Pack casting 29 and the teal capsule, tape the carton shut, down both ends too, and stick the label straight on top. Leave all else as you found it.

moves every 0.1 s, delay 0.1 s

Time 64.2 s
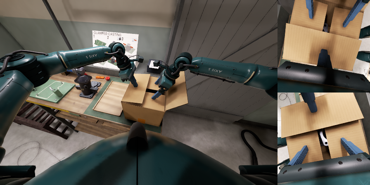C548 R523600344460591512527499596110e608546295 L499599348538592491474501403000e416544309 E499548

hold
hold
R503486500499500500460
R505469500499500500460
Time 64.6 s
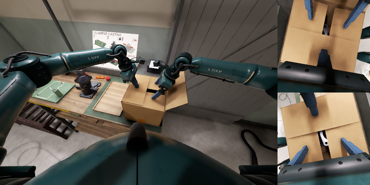C548 R524598343460591511526499596104e608545295 L499599348539592491474501403000e417544309 E499548

R508456501500500500460
R509451500500500500460
R511451499500500500460e505477495
R516455498500500500460
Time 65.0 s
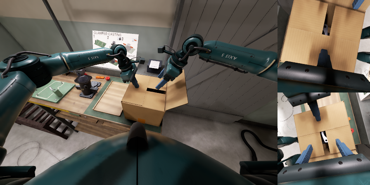C548 R527581343460591512527499596073e610540294 L499599348539592491474501403000e417544309 E499548

R529469495500500500460
R541483491499500500460
R548493489499500500460
R549498488500500500460
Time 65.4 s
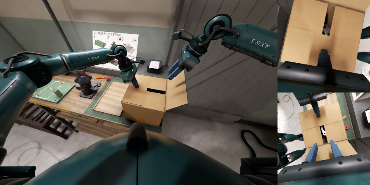C548 R542569339460591512527499596032e619535284 L499599348539592491474501403000e417544309 E499548

R550500488500500500467
R549502488
R543512490
R533525492
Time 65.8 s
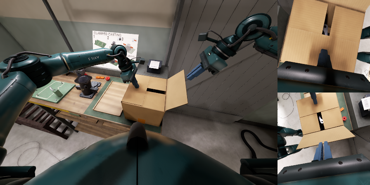C548 R562571334460591512527499596000e628537269 L499599348539592491474501403000e417544309 E499548

R519539496
R505545499
R487538504e497505509
R472523508
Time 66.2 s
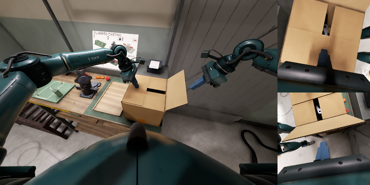C548 R566586332460591511527500596000e630540264 L499599348539592491474501403000e417544309 E499548

R462503511
R458490512
R455487513
R453494514
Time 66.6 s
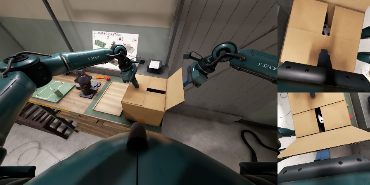C548 R547585338460591511527499596000e622540279 L499599348539592491474501403000e417544309 E499548

R453506513
R455515512
R464522509e476505525
R471524507
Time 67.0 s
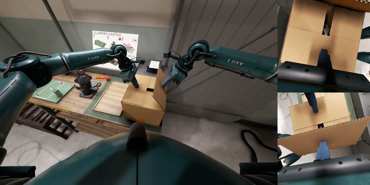C548 R529591342461591511527500596000e611542292 L499599348539592491474501403000e417544309 E499548

R480523505
R487520504
R493512502
hold
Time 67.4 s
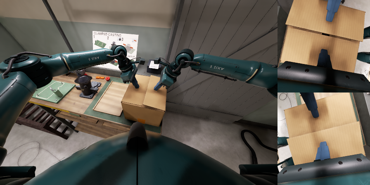C548 R524598344461591512527499596000e607545296 L500600348539592491474501403000e417544309 E499548

hold
hold
R503497500500500500540 L498501500499500500540
R508489499500500500540 L494494501499500500540
R515478497500500500540 L487481502500500500540
